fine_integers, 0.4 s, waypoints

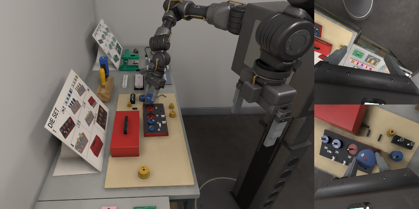R 428 -395 105, 32 11 -94, 33 -95 0, 50. L 371 230 421, 0 0 -100, 0 100 0, 110. Base. Camera 713 523 755, -27 -76 -59, -95 32 2
42786,-39476,10477,-29971,-5014,-5194,4988,37084,22960,42140,-18,31416,6,11000,0,0,0

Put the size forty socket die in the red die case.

42724,-39489,8762,-30167,-5075,-4862,3995,37086,22979,42138,-24,31413,-3,11000,27,0,2
